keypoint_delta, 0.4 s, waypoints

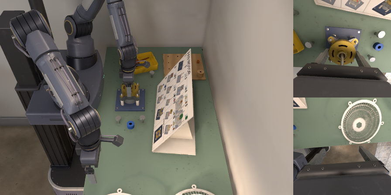R -171 830 485, 0 100 0, 0 0 -100, 110. L -87 992 1007, 0 100 0, -1 0 -100, 84. Base. Camera 1086, 0 73 69, 100 0 0

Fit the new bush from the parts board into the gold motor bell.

R500500500500500500500500500 L499501500501499482502499518 B500500500
